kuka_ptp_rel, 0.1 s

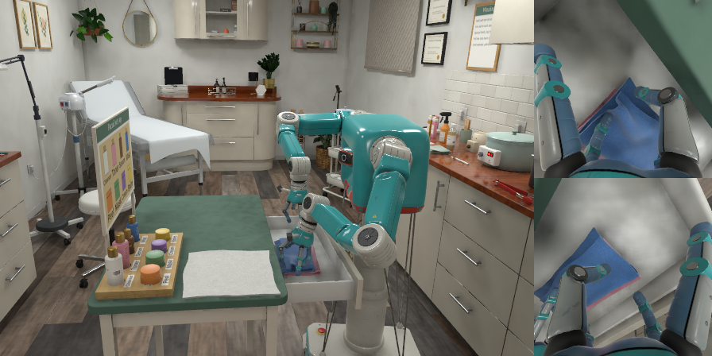R joints 95 12 -94 99 88 -69 -83, 308 54 815, -1 0 -100, -99 -17 1, 48, tips 0 -31 123, 96 0 108, 0 31 123, -92 0 112. L joints 16 57 -43 137 -150 91 74, 333 288 759, 35 6 -94, 92 17 35, 46, tips 0 29 123, 96 0 109, 0 -30 123, -95 0 109. Torso joints 400. Base. Camera 364 1537 1426, 4 -96 -29, -100 -5 2

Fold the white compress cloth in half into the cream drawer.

R: GRIP(48.3)
L: PTP_REL {A1 -0.03, A2 0.01, A3 -0.06, A4 0.00, A5 -0.62, A6 -0.18, A7 0.04}
